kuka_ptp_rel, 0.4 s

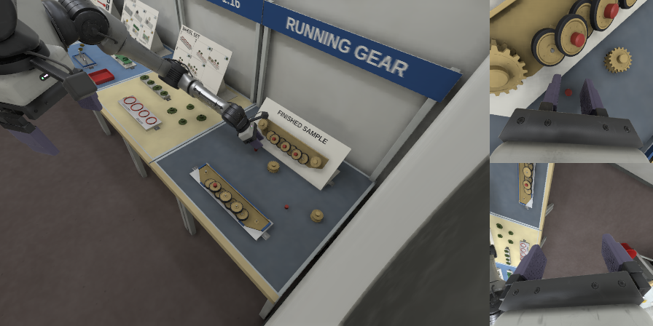R joints 109 11 -84 86 -72 97 46, 496 37 537, 2 6 -100, 51 -86 -5, 94. L joints -11 43 8 89 17 -50 -136, 421 624 55, 51 41 -75, 63 -78 0, 35. Torso joints 460. Base. Camera 894 21 799, -44 48 -76, 70 71 5

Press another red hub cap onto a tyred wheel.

L: PTP_REL {A1 0.61, A2 -0.78, A3 -0.86, A4 -1.81, A5 -0.87, A6 1.52, A7 0.07}
L: GRIP(29.8)
